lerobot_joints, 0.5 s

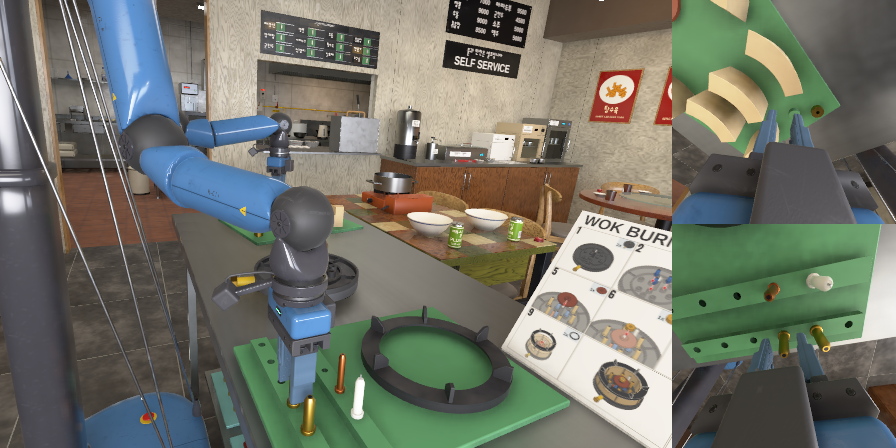R joints 64 10 77 0 -87 -64, 264 -590 884, 0 0 -100, 0 -100 0, 36. L joints 1 13 88 0 -101 -41, 514 221 962, 0 0 -100, -64 -77 0, 23. Torso joints 845. Base. Camera 92 -998 1226, 45 85 -27, 89 -45 7
{"right_j1.pos": 64.0, "right_j2.pos": 10.4, "right_j3.pos": 77.0, "right_j4.pos": 0.1, "right_j5.pos": -87.5, "right_j6.pos": -63.7, "right_grip.pos": 38, "left_j1.pos": 0.7, "left_j2.pos": 12.6, "left_j3.pos": 88.0, "left_j4.pos": -0.1, "left_j5.pos": -100.6, "left_j6.pos": -40.7, "left_grip.pos": 24, "t1.pos": 845.0, "forward.pos": 0.0, "left.pos": 0.0, "turn_left.pos": 0.0}

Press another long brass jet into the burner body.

{"right_j1.pos": 63.9, "right_j2.pos": 11.0, "right_j3.pos": 73.2, "right_j4.pos": 0.1, "right_j5.pos": -84.2, "right_j6.pos": -64.1, "right_grip.pos": 0, "left_j1.pos": 0.7, "left_j2.pos": 12.6, "left_j3.pos": 88.0, "left_j4.pos": -0.1, "left_j5.pos": -100.6, "left_j6.pos": -40.7, "left_grip.pos": 24, "t1.pos": 845.0, "forward.pos": 0.0, "left.pos": -0.2, "turn_left.pos": 0.0}
